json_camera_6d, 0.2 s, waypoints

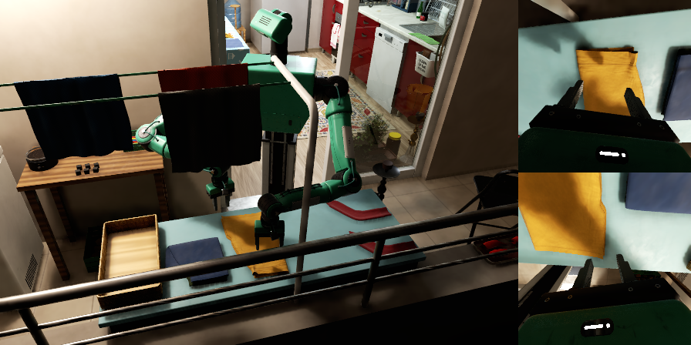R -163 143 1695, -1 81 59, -88 28 -40, 45. L 40 289 1524, 0 82 58, -100 -1 2, 80. Base. Camera 2013, 1 -82 -58
{"right": {"position": [-0.163, 0.143, 1.695], "rotation": [0.482, 0.519, -0.706, -0.876, 0.275, -0.396], "gripper": 0.045}, "left": {"position": [0.040, 0.289, 1.524], "rotation": [-0.018, 0.579, -0.815, -1.000, -0.007, 0.018], "gripper": 0.080}, "base": [0.000, 0.000, 0.000]}

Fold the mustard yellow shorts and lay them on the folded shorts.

{"right": {"position": [-0.163, 0.145, 1.692], "rotation": [0.512, 0.510, -0.691, -0.859, 0.294, -0.420], "gripper": 0.045}, "left": {"position": [0.041, 0.286, 1.529], "rotation": [-0.062, 0.578, -0.813, -0.998, -0.031, 0.054], "gripper": 0.080}, "base": [0.000, 0.000, 0.000]}
